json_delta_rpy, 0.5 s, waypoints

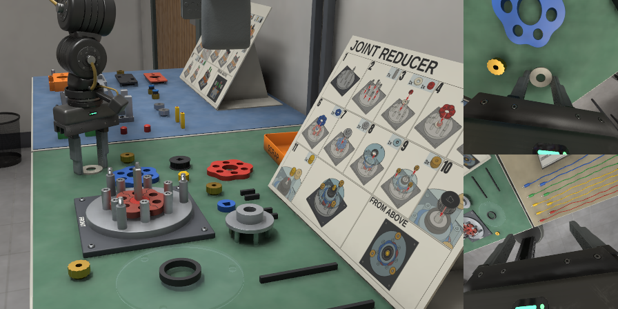R 517 -350 370, 0 0 -100, 0 -100 0, 110. L 374 378 13, 0 0 -100, -82 -58 0, 42. Base. Camera 479 -656 398, 15 93 -34, 99 -16 1

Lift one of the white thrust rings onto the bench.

{"right": {"position": {"x": 0.2, "y": 0.1, "z": 0.0}}, "left": {"position": {"x": -0.1, "y": 0.0, "z": 8.5}, "grip": 0.50}}
